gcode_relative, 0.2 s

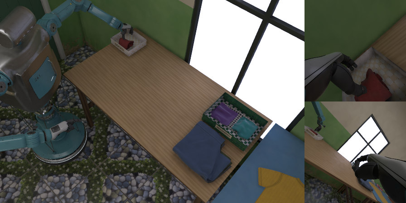R 445 -230 213, 34 42 -84, 52 65 55, 0, tips 33 78 94, 29 110 122, 6 40 64. L 373 713 91, 2 5 -100, -37 -93 -6, 63, tips 15 -8 124, 22 -86 126, 4 -86 126. Base. Camera 1068 -790 1538, -17 55 -82, 94 34 3

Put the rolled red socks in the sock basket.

T2 G91 G1 X-1.0 Y-7.2 Z16.4 A3.0 B-1.5 C-1.9 S69.3
T2 M100 (thumb) 0.0 3.6 0.0
T2 M100 (index) 0.0 -2.6 0.0
T2 M100 (middle) 0.0 -2.4 0.0
